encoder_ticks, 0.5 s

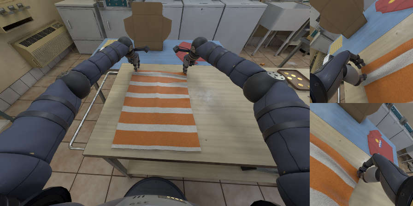R joints 86 16 -86 44 67 -60 33, 769 -155 898, -5 0 -100, 100 0 -5, 0, tips 14 41 125, 20 48 125, 7 50 127, -10 43 56, -22 42 51. L joints 82 13 -74 37 58 -58 27, 793 162 894, 1 0 -100, -100 0 -1, 23, tips 14 -27 123, 25 -66 126, 5 -65 126, -10 -40 64, -21 -40 56. Torso joints 627. Base. Head 3 50. Camera 127 4 1334, 64 3 -77, 5 -100 0
3022,2231,1075,2549,2814,1370,2423,0,14,41,125,20,48,125,7,50,127,-10,43,56,-22,42,51,2976,2193,1208,2467,2704,1392,2355,23,14,-27,123,25,-66,126,5,-65,126,-10,-40,64,-21,-40,56,627,0,0,2048,2083,2618

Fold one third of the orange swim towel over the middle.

3022,2231,1075,2550,2814,1370,2423,0,18,71,110,19,36,119,4,33,116,-11,43,56,-22,42,51,2969,2186,1207,2455,2702,1398,2351,24,14,-27,124,25,-67,125,5,-67,126,-10,-40,66,-21,-40,58,627,0,0,2048,2083,2618
